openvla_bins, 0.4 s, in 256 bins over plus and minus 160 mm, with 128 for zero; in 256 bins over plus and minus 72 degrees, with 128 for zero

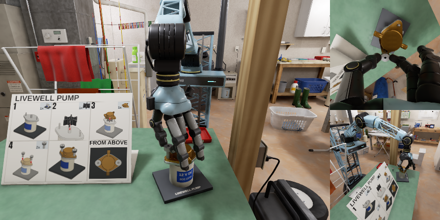R 9 97 531, 1 93 36, 65 27 -72, 20, tips 0 -22 175, 30 94 177, 0 21 177, -30 95 176. Base. Camera 1316, -1 -93 -36

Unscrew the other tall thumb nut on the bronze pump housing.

128 128 128 127 65 104 9 128 128 128 128 128 128 128 128 128 128 128 128 128 128 128
